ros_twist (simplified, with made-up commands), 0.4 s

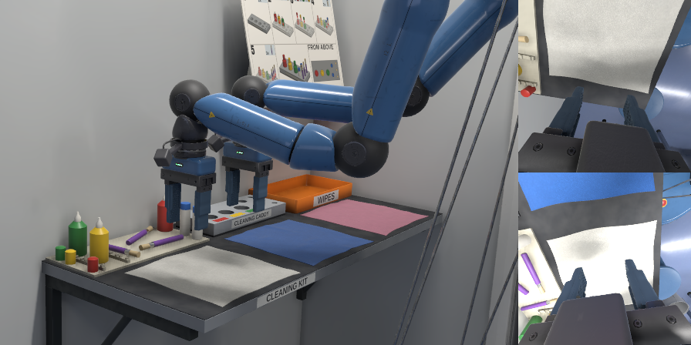R 464 180 132, 0 0 -100, -100 -3 0, 58. L 456 360 131, 0 0 -100, -100 -4 0, 60. Base. Camera -495 1348 517, 61 -77 -21, -78 -63 5

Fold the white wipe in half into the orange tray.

right_twist: {linear: {x: 0.001, y: 0.000, z: -0.090}, angular: {x: 0.00, y: 0.00, z: 0.00}}
right_gripper: {position: 0.058}
left_twist: {linear: {x: 0.000, y: 0.000, z: -0.091}, angular: {x: 0.00, y: 0.00, z: 0.00}}
left_gripper: {position: 0.060}
cmd_vel: {linear: {x: 0.000, y: 0.000}, angular: {z: 0.000}}
